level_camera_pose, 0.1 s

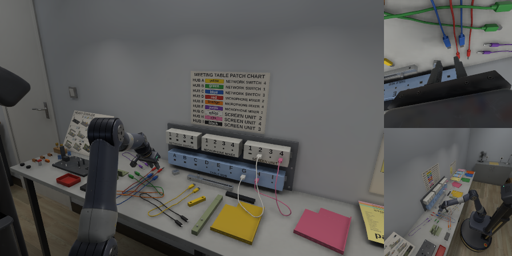R -204 557 1106, 23 84 49, -91 0 42, 31. Base. Camera 640, 0 29 96, 100 1 0
R449639526523584549409500542031 B500500500

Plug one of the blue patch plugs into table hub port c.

R447642527522584549409500542031
